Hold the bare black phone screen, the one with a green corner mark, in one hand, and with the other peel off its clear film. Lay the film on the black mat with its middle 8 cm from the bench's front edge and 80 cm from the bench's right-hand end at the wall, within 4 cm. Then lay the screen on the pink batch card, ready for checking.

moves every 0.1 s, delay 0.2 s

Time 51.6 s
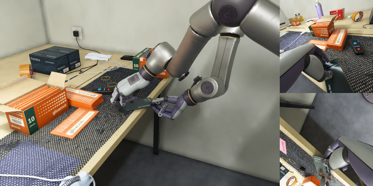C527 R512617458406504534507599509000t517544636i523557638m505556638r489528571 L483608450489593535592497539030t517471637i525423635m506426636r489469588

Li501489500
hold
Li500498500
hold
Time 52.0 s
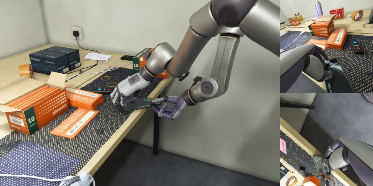C527 R512617458406503534507599509000t517544636i523557638m506556638r489528571 L484608450489593534592496539033t517471637i526410635m506433635r489469588

hold
L499502501495500499500t499498500i499507503m500496502
L499502502490501497500i499513503
L499502503488502497500t499499500i499512502
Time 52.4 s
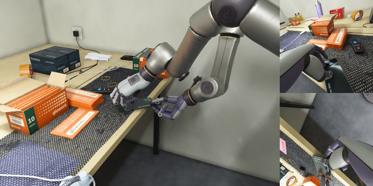C527 R512617458406503533507599509000t517544636i523557638m506556638r489528571 L484608450489593534592496539034t517471637i526408635m505432636r489469588

L499502503488501497500i499511501
L500502504488501497500t500498499i500498500m500498501
L500502504488502497500t501494499i500498500m500500501r500501497
L499502504488502497500r500501495
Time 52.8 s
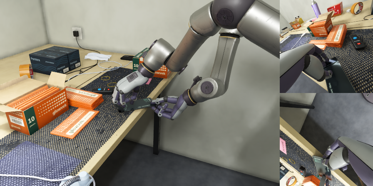C527 R512617458406503533507599509000t517544636i523557638m506556638r489528571 L484609451495598520593498538026t516470637i525422638m506432636r489469588

L500502504489501497500t500495499i500502499m500501500r500502495
L500501503493501498500m500501500r500501496
Lt499506501i499507500m500493502r500499505
L500500500m500491502
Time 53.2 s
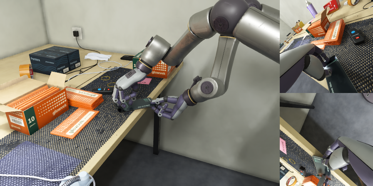C527 R512617458406503534507599509000t517544636i523557638m506556638r489528571 L484610451500600502593499536021t517464636i525421638m506433636r489470584

Lm500491502
Lm500491502
hold
Lt500497500i500502500m500498502
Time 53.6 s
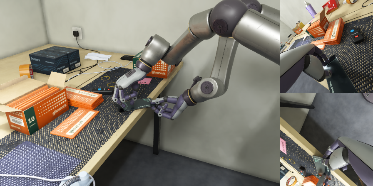C527 R512617458406503534507599509000t517544636i523557638m506556638r489528571 L484610452501600500594499535024t516469637i524427638m505430636r489470588

L497502499t500495500i500504500m500502501
L495501499i500503500
L494501499t500496500i500503500m500506499
L495501500t500496500i500502501m500505500
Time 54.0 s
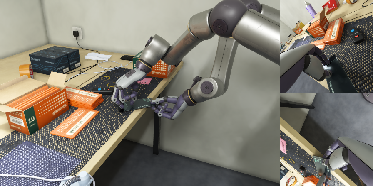C527 R512617458406503534507599509000t517544636i523557638m505556638r489528571 L484610452501600500594499535022t516467637i524431637m506427638r489469589

L495502500i500501501m500505500
L494502500t500496500i500502501m500504500
L494502499t500496500i500502501m500505500
L495501499t500496500i500503500m500505500
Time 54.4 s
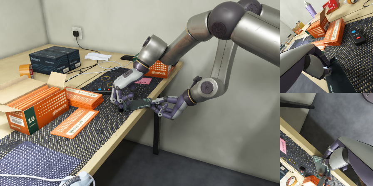C527 R512617458406504534507599509000t517544636i523557638m506556638r489528571 L481610451501600500593499536010t516463637i523437637m506434638r489469589

L497500499t500496500i500505500m500505500
L499500500500501500500t500496500i500505500m500505500
Lt500496500m500505500
Lt500500499i500501500m500500499
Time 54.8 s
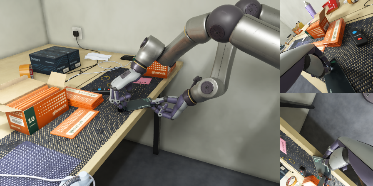C527 R512617458406503533507599509000t517544636i523557638m506556638r489528571 L480611451501600500594499535001t517458637i523440638m505440638r489469589

Lt501486494i499507497m500506496r500501497
Lt503472487i499514493m500512492r500502495
Rt501534483m500485490 Lt505463480i498520490m500517490
Lt505465481r500501495
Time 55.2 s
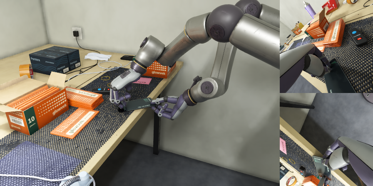C527 R512617458406503533507599509000t517544636i523557638m506556638r489528571 L479611451501600500594499535000t517456636i523442638m506443637r489470588

L500500500r500501495
Lr500501495
L500499500t505466482r500501495
R500496500 L500496500r500501495
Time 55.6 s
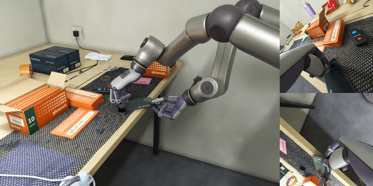C527 R512617458406503533507599509000t517544636i523557637m505556638r489528571 L479611451501600500594499535000t517454635i523443637m505444636r489471582

R500492500 L500492500r500501495
R500487500 L500487500r500500495
R500484500 L500483500
R500483499 L500480501
